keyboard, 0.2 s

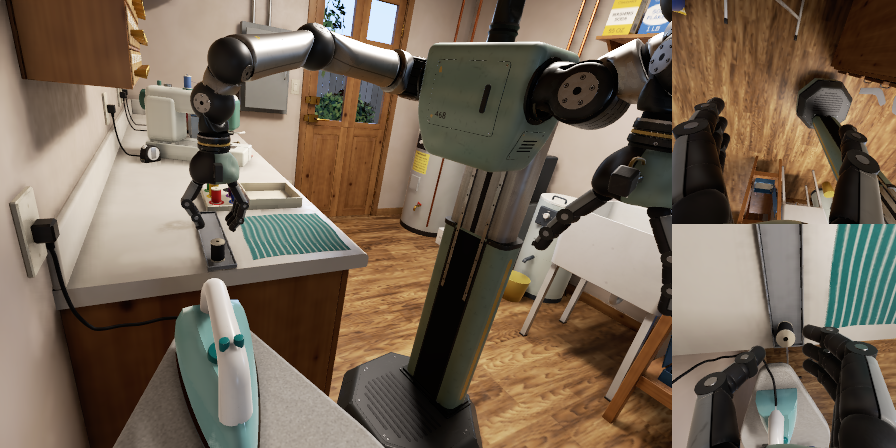R -215 296 662, 1 100 0, 90 -1 43, 43, tips 0 -31 145, 23 30 146, 0 29 147, -23 30 146. L 358 171 379, 0 100 0, -54 0 84, 126, tips 0 76 145, 23 -74 147, 0 -74 147, -23 -74 147. Base. Camera 391, 5 38 92, 99 -12 0

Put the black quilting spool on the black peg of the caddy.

R> s2
